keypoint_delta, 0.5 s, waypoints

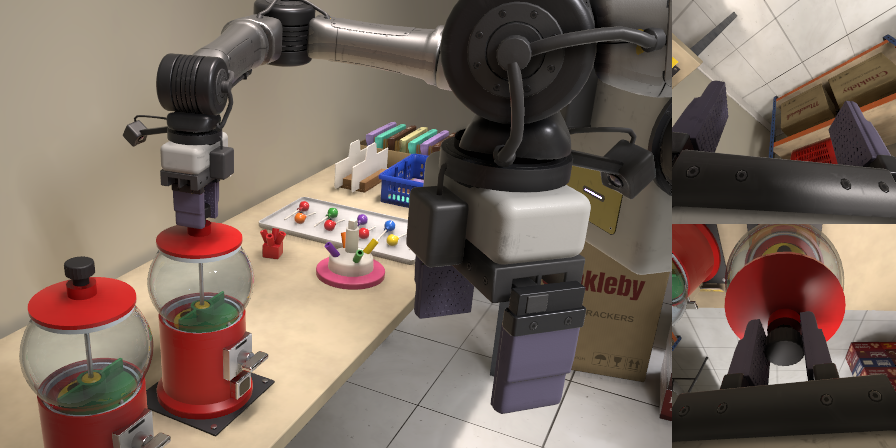R -173 362 914, -1 100 1, 28 0 96, 30. L 95 223 379, 0 100 0, 30 0 -95, 94. Base. Camera 649, 1 38 93, 100 -4 0

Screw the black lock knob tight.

R501501501483500519523500479 L501500500 B500500500
